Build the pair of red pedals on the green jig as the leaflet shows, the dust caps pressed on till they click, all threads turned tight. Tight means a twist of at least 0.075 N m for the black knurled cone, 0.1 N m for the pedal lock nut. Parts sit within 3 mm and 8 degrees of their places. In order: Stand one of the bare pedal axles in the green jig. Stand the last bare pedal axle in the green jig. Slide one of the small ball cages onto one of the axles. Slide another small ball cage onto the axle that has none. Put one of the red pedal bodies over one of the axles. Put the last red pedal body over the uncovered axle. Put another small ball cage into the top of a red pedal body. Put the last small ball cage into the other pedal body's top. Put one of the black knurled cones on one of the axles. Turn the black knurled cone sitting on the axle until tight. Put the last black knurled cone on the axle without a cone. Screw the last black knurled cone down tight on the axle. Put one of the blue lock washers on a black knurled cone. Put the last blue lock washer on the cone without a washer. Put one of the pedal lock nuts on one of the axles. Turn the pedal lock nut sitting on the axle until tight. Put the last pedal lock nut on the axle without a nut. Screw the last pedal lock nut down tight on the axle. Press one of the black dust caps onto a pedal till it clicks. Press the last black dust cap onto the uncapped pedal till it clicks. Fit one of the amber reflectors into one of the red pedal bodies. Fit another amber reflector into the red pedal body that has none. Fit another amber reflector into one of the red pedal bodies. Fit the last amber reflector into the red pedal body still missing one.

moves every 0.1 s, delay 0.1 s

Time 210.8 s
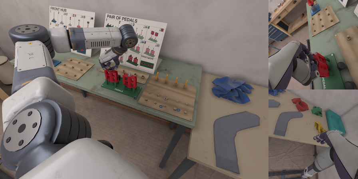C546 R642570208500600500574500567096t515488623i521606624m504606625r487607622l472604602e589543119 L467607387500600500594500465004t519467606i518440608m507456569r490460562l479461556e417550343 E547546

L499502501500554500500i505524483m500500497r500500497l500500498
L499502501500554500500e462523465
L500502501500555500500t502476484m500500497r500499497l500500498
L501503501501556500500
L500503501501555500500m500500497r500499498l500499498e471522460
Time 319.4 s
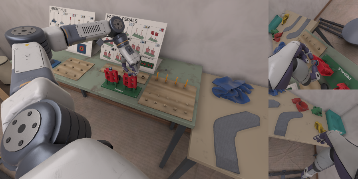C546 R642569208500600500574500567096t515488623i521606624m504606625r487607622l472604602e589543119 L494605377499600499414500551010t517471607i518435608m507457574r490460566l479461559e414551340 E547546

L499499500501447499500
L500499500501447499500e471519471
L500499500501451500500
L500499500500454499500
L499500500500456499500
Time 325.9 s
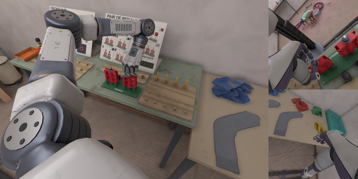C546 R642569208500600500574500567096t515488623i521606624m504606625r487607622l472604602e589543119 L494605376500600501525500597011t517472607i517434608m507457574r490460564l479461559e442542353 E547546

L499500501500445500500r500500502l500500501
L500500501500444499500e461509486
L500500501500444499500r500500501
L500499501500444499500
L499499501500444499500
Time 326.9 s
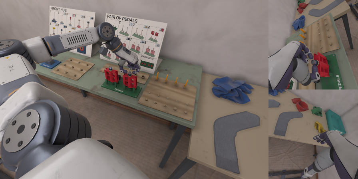C546 R642569208500600500574500567096t515488623i521606624m504606625r487607622l472604602e590543120 L494604377499600500400499491011t517471607i517434608m507457574r490460566l479461559e403557331 E547546

L499500500500454499500
L499500500500455499500e492505490
L500499500500456500500
L500499500500455500500
L500501500500453500500
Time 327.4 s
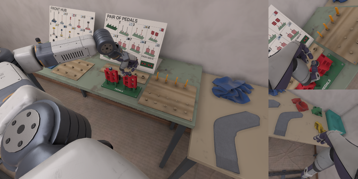C546 R642569208500600500574500567096t515488623i521606624m504606625r487607622l472604602e589543120 L493604377500600500445500416011t517471607i517434608m507457574r490460566l479461559e400558328 E547546

L500500500500451500500
L499500500500448500500
L499500500500445501500
L500500500500444501500e548479535
L501500499500444501500
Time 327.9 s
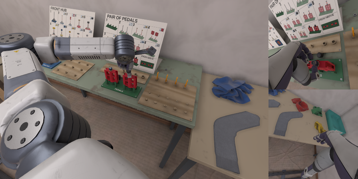C546 R642569208500600500574500567096t515488623i521606624m504606625r487607622l472604602e589543120 L493605376501600500529500404011t517471607i517434608m507457574r490460566l479461559e417550342 E547546

L500499499500444501500e550482527
L500500499499444501500
L500500499499444501500e543490517
L501500499499448501500t500495500i501505500e534487511
L500500499499463501500
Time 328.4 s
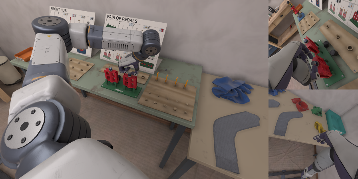C546 R642569208500600500574500567096t515488623i521606624m504606625r487607622l472604602e589543119 L493604376500600501598500478008t517469607i518437608m507457574r490460566l479461559e439543352 E547546

L500499500499480500500i501505500e510493502
Li500505500
L500499500500498500500t500499500i500505500
Li500505500
Lt501495496i502506496
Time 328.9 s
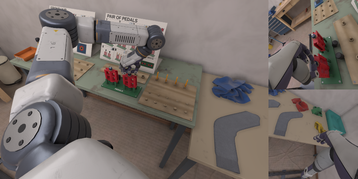C546 R642569208500600500574500567096t515488623i521606624m504606625r487607622l472604602e589543120 L493604376500600500599500490002t517467607i518443609m507457574r490460566l479461559e442541353 E547546

L500501500500504500500t503482489i504516488m500500497r500500498l500500498
L499501500500522500500t504472479i506524478r500500497l501500497
L499501501500543500500t504471478i506526476m500500497
L499501501500553500500t504469477i507528476m500500497r500500497l501499497
L499501501500555500500i507529475m500500497r500500497e459508484
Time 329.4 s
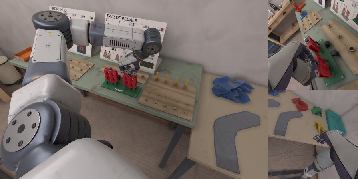C546 R642569208500600500574500567096t515488623i521606624m504606625r487607622l472604602e589543120 L493604376500600500581500442001t519465606i519442608m507457570r490460563l479461556e433543350 E547546

L499501501500555500500m500500497l500500498
L500502501500555500500i507530474m500500497r500500497l500500498
L500502501500556500500
L500502501500556500500m500500497r500499497l500499498
L500503502500554500500
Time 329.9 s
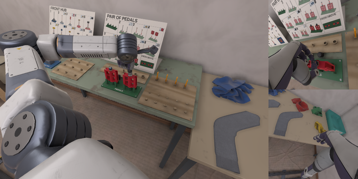C546 R642569208500600500574500567096t515488623i521606624m504606625r487607622l472604602e590543120 L493604377499600499494499400000t519465606i519441609m507457566r490460558l479460553e409554337 E547546

L500503501500554499500
L500503501500550499500i507530473m500499498r500499499l500499499e477508476
L500503502500547499500
L500503502500545499500
L501502501499545499500t503471477m500499499r499499499l500499499
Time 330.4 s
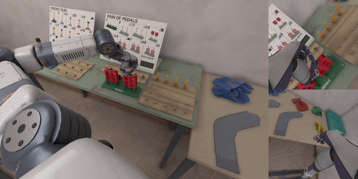C546 R642569208500600500574500567096t515488623i521606624m504606625r487607622l472604602e589543120 L493604377499600501413500450001t519464606i519441609m507456563r490458557l478459552e400558327 E547546

L501502501499545500500
L501503501499546500500
L501503501499549500500
L501503500499552500500
L501503500499555500500
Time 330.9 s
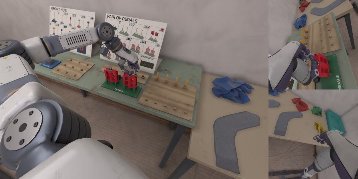C546 R642569208500600500574500567096t515488623i521606624m504606625r487607622l472604602e589543120 L494604377499600501404499527001t519464606i519441609m507455562r490458556l478458551e408554336 E547546

L501503500499555500500e541484529
L501502499499557500500
L501502499499556501500e548484527
L501502499499555501500
L500502499499556501500
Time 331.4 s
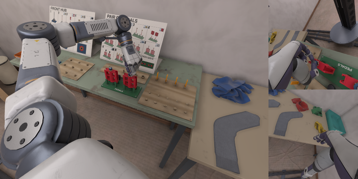C546 R642569208500600500574500567096t515488623i521606624m504606625r487607622l472604602e589543120 L494604376501600501471499596001t519464606i519441608m507455562r490458556l478458551e430546349 E547546

L499502499499556502500e540489514
L499502499500556502500
L499502499500556501500e525490506
L500502499499543501500
L500502500499526501500t503473481i507528476r500499500
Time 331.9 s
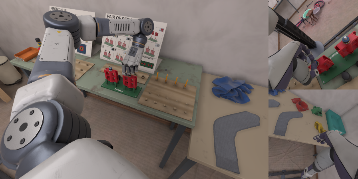C546 R642569208500600500574500567096t515488623i521606624m504606625r487607622l472604602e589543120 L494604376501600500565499576001t519464606i519441609m507455562r490458556l478458551e444541354 E547546

L499502500500512501500t501487492i503515491
Lt500501500i500499500r500501500
Lt500502500i500497500r500501500
Lt500504500i500495500
Lt500507501i500493500m500501504r500501502l500501501
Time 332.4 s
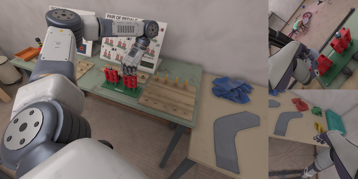C546 R642569208500600500574500567096t515488623i521606624m504606625r487607622l472604602e589543120 L493605376500600500570499572005t519467606i518439608m507455562r490458556l478458551e445541354 E547546

Lt499506500i499495499m500501506r500501506l501503503
Lt499503500r500501505l501502506
L500500500500499500500i499500500m499500506l500501504
L501500501500484500500i500501500m499500506r500500502l500500502
L501500501500462500500t500499500r500500502l500500502e491502498
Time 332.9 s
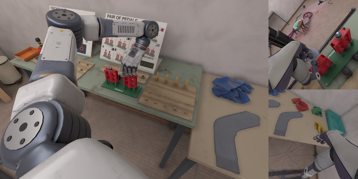C546 R642569208500600500574500567096t515488623i521606624m504606625r487607622l472604602e589543120 L494605376500600501563500578012t518472607i517434608m506456571r490460562l478460556e445542354 E547546

L501500501500448500500m500500502r500500502
L500500501500444499500m500500501r500500502
L499500501500445499500m500500501r500500502l500500502e466507489
L500499501500445499500r500500502
L500499501500444499500r500500502
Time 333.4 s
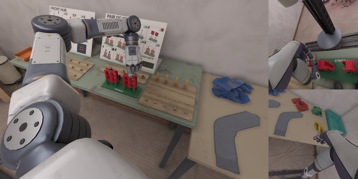C546 R642569208500600500574500567096t515488623i521606624m504606625r487607622l472604602e589543119 L494605376499600501471499596010t518471607i517435608m506456574r490460565l478460559e431545349 E547546

L500500501500444499500l501501501
L499500501500445499500
L499499501500445499500
L499499500500444499500
L499500500501446499500e468518470
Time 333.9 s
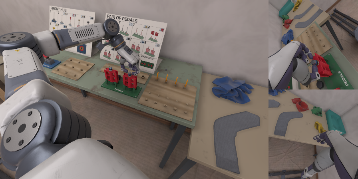C546 R642569208500600500574500567096t515488623i521606624m504606625r487607622l472604602e589543119 L494605377499600500403499525010t518471607i517435608m506456574r490460566l479461560e409554336 E547546

L499500500501450500500
L500499500500453499500e481513479
L500499500500455499500
L500500500500455500500
L499500500500456500500
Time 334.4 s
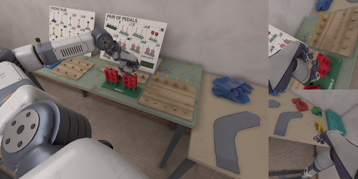C546 R642569208500600500574500567096t515488623i521606624m504606625r487607622l472604602e589543120 L493605377499600500423499436010t518471607i517435608m506456574r490460566l479461560e400558327 E547546

L500500500501454500500
L500500500501452500500
L500500500500450500500
L499500500500448500500
L500500500500445500500
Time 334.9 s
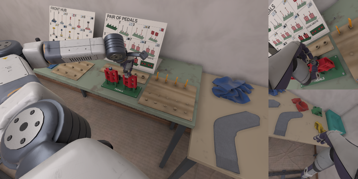C546 R642569208500600500574500567096t515488623i521606624m504606625r487607622l472604602e589543120 L493605377501600500502500400010t518471607i517435608m506456574r490460566l479461560e408554336 E547546

L500500500500444500500e548480534
Re500500500 L500500499499444501500
L500499499499444501500e550481526
L500500499499443501500
L500499499499444501500e542490516
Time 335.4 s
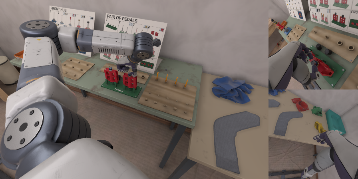C546 R642569208500600500574500567096t515488623i521606624m504606625r487607622l472604602e589543120 L493604376501600501581499441010t518471607i517435608m506456574r490460566l479461560e432545350 E547546

L500501498499451501500t500495500i501505500e534490511
L501500499500467501500
L500499500500483500500i501505500e510493502
L500499500499494500500i500505500
Li500505500
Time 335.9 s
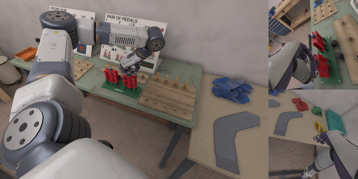C546 R642570208500600500574500567096t515488623i521606624m504606625r487607622l472604602e589543120 L493605376500600500599500490003t518466607i518441608m506456574r490460566l479461560e442542353 E547546

Lt500502500i500501500
L500500500500500500500t501492495i502509494m500500499r500500499l500500499
Lt502480487i504519486m500500497r500500497l500500497
Lt504471478i506526477l501500497
L500500500500509500500m500500497r500500497
